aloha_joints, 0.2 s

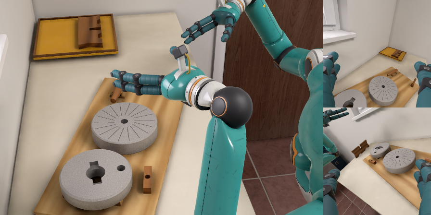R joints 27 62 54 123 -61 78 -89, 412 -308 243, 53 81 -26, 73 -59 -34, 126, tips 0 -75 146, 12 74 147, -12 74 147. L joints 90 51 0 125 -116 77 -59, 528 79 383, 70 -71 -12, -70 -71 6, 126, tips 0 75 145, 12 -74 147, -12 -74 147. Torso joints 360. Base. Camera 421 864 878, 8 -79 -61, -100 -10 0
[1.573, 0.897, -0.004, 2.181, -2.019, 1.338, -1.025, 1.00, 0.000, 0.075, 0.145, 0.012, -0.074, 0.147, -0.012, -0.074, 0.147, 0.472, 1.076, 0.935, 2.139, -1.063, 1.358, -1.552, 1.00, 0.000, -0.075, 0.146, 0.012, 0.074, 0.147, -0.012, 0.074, 0.147, 0.360, 0.000, 0.000, 0.000]

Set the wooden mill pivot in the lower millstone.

[1.575, 0.896, -0.006, 2.182, -2.021, 1.339, -1.023, 1.00, 0.000, 0.075, 0.145, 0.012, -0.074, 0.147, -0.012, -0.074, 0.147, 0.471, 1.075, 0.938, 2.139, -1.062, 1.360, -1.553, 1.00, 0.000, -0.075, 0.146, 0.012, 0.074, 0.147, -0.012, 0.074, 0.147, 0.360, 0.005, 0.003, -0.006]
